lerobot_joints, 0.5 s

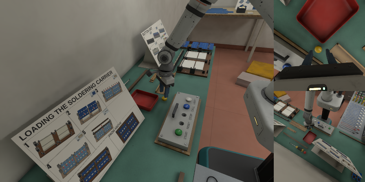R joints 4 41 112 0 27 -43, 554 -34 852, 0 0 -100, 63 -78 0, 44. Torso joints 539. Base. Camera 451 613 1370, 30 -73 -61, -94 -33 -6
{"j1.pos": 4.0, "j2.pos": 40.9, "j3.pos": 111.8, "j4.pos": 0.1, "j5.pos": 27.2, "j6.pos": -43.2, "grip.pos": 40, "t1.pos": 538.6, "forward.pos": 0.0, "left.pos": 0.0, "turn_left.pos": 0.0}

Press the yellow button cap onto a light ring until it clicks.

{"j1.pos": 3.7, "j2.pos": 43.9, "j3.pos": 111.9, "j4.pos": 0.1, "j5.pos": 24.1, "j6.pos": -42.9, "grip.pos": 40, "t1.pos": 538.6, "forward.pos": 0.0, "left.pos": 0.0, "turn_left.pos": 0.0}
